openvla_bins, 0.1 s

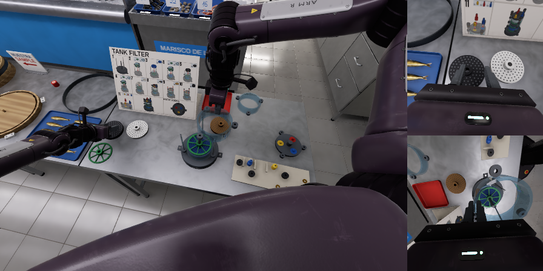R 51 -92 602, 0 52 85, -25 83 -51, 6. L -435 -42 791, 14 -23 96, 98 17 -10, 44. Base. Head -17 58. Camera 710, 0 -52 -85

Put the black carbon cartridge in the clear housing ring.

123 129 128 127 143 152 0 124 126 131 128 128 128 102 128 128 128 128 128
